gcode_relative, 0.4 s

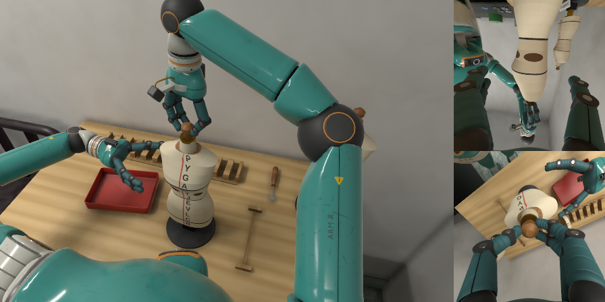R 386 94 401, 1 1 -100, 38 93 1, 19, tips 0 -19 145, 12 17 146, -12 16 146. L 381 195 245, -4 -100 0, 100 -4 1, 126, tips 0 75 145, 12 -74 147, -12 -74 147. Base. Camera -83 -126 834, 69 19 -70, 31 -95 5

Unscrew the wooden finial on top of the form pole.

T1 G91 G1 X1.0 Y-0.1 Z0.9 A-0.3 B0.1 C47.8 S4.0
